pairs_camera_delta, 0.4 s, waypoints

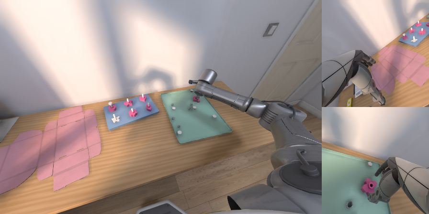R 264 -89 863, 0 71 70, 25 -68 69, 38, tips 12 13 134, 17 89 136, 7 47 80, -11 43 71. L -567 119 265, 0 71 70, 26 68 -69, 104, tips 9 10 133, 25 -112 135, 7 -113 135, -11 -113 131. Base. Head -15 44. Camera 596, 0 -71 -70

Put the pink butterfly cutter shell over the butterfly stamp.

R: position x=+0 y=+15 z=+16 rotation rx=-0.1 ry=-0.7 rz=-0.7 grip=-5 thumb thumb_x=+1 thumb_y=+2 thumb_z=+0 index index_x=+0 index_y=-6 index_z=+0 middle middle_x=+0 middle_y=+0 middle_z=+0 ring ring_x=+0 ring_y=+0 ring_z=+0 | L: position x=+0 y=+0 z=+0 rotation rx=+0.0 ry=+0.0 rz=+0.0 | base forward=+0 left=+0 turn_left=+0.0
